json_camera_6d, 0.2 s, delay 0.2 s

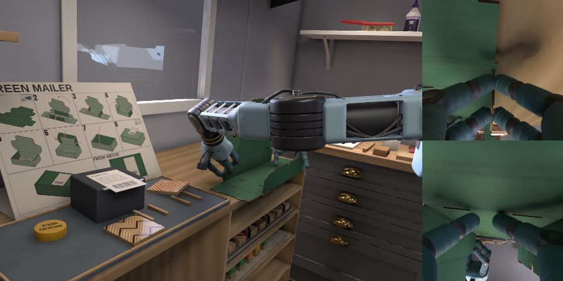R 246 74 1164, -60 66 -46, 77 32 -55, 11, tips 19 -19 131, 19 8 130, -19 91 116, -19 -89 117. L 39 86 980, 24 67 70, -86 -19 48, 0, tips 18 7 128, 19 -4 127, -19 -7 128, -19 7 128. Base. Camera 1226, 8 -97 -22
{"right": {"position": [0.246, 0.074, 1.164], "rotation": [0.214, 0.680, 0.701, 0.771, 0.323, -0.549], "gripper": 0.011, "thumb": [0.019, -0.019, 0.131], "index": [0.019, 0.008, 0.130], "middle": [-0.019, 0.091, 0.116], "ring": [-0.019, -0.089, 0.117]}, "left": {"position": [0.039, 0.086, 0.980], "rotation": [-0.453, 0.715, -0.533, -0.859, -0.188, 0.477], "gripper": 0.000, "thumb": [0.018, 0.007, 0.128], "index": [0.019, -0.004, 0.127], "middle": [-0.019, -0.007, 0.128], "ring": [-0.019, 0.007, 0.128]}, "base": [0.000, 0.000, 0.000]}

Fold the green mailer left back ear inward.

{"right": {"position": [0.244, 0.087, 1.169], "rotation": [0.223, 0.678, 0.701, 0.768, 0.321, -0.555], "gripper": 0.008, "thumb": [0.019, -0.019, 0.131], "index": [0.019, 0.006, 0.132], "middle": [-0.019, 0.089, 0.117], "ring": [-0.019, -0.096, 0.112]}, "left": {"position": [0.050, 0.087, 1.001], "rotation": [-0.377, 0.733, -0.566, -0.906, -0.165, 0.389], "gripper": 0.012, "thumb": [0.018, 0.014, 0.131], "index": [0.019, -0.014, 0.131], "middle": [-0.019, -0.015, 0.132], "ring": [-0.019, 0.017, 0.132]}, "base": [0.000, 0.000, 0.000]}
